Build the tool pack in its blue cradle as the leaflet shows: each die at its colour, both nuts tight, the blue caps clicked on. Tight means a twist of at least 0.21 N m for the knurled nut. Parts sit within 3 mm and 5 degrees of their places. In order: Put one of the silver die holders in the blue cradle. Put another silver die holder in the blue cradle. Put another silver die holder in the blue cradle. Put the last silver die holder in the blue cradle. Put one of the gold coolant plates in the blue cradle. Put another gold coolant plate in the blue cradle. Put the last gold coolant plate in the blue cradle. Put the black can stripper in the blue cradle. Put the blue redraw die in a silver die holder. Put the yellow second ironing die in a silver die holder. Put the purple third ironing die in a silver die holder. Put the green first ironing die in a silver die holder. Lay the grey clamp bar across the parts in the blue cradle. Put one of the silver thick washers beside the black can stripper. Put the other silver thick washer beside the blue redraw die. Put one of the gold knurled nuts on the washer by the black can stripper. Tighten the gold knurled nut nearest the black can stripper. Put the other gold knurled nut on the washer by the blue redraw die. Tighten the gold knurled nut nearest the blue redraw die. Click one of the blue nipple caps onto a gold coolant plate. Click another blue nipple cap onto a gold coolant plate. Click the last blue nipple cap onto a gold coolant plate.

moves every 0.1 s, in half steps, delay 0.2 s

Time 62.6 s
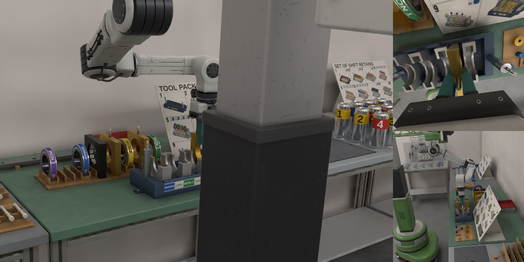C515 R511617648499600500580500559020e433551623

R500510500
hold
hold
hold
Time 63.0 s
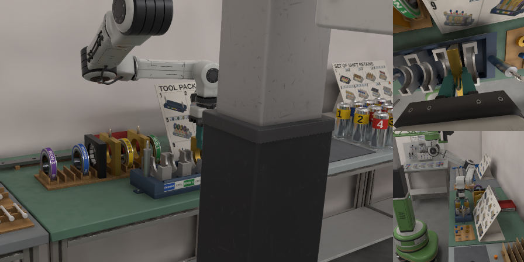C515 R511619648500600500580501559020e433553622

R499502498500500500510
R499502498500500500505
hold
hold
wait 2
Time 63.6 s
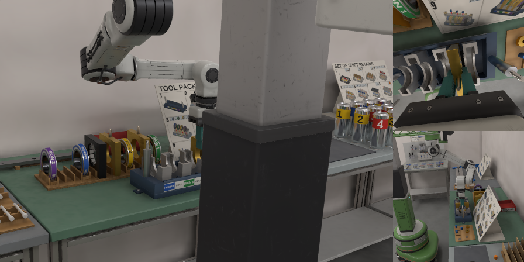C515 R511619648500600500580500559025e433553622

R500486500
R500460500e496476511
R495436503e489462514
R485422507
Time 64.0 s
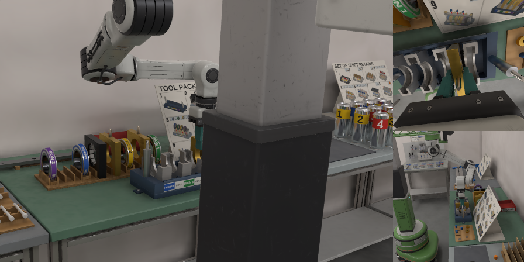C515 R511617648500600500580500559025e433551623

R464428512500502500509
R439448522
R417470530
R403486534500502500500
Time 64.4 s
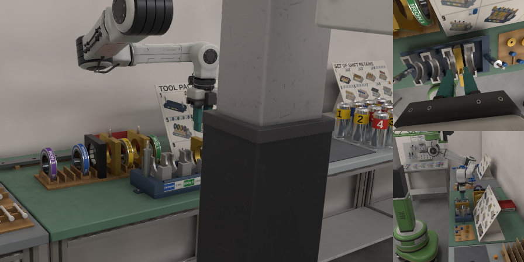C515 R505602650500600500581500559025e426543623

R396494537
R392498539500502500500
R394498538500504500500e447480461
R395496535
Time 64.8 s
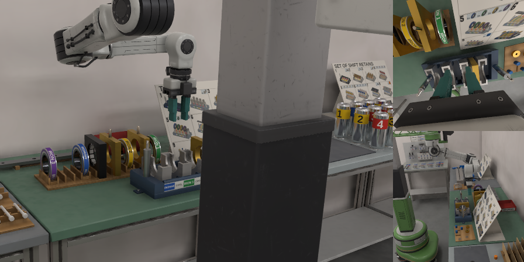C515 R484600658500600500582500558034e412540614

R407498532500502500500
R424504526
R447512518501502502500
R471524509
